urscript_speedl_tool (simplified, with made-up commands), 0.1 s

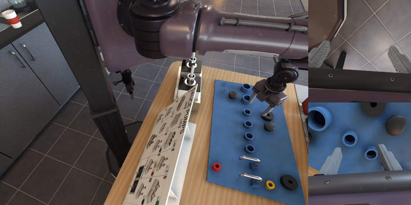R 444 605 444, -1 100 0, 44 0 -90, 68. L -213 935 842, 0 100 0, -36 0 93, 110. Base. Camera 1478, -2 78 62, 100 3 0

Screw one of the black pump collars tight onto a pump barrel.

right: speedl(in_tool([0.160, 0.113, 0.083, 0.01, 0.00, -0.95]), a=5)
right: rq_move(98)
left: speedl(in_tool([0.000, 0.000, 0.000, 0.00, 0.00, 0.00]), a=5)
left: rq_move(0)
set_base([0.000, 0.000, 0.00])
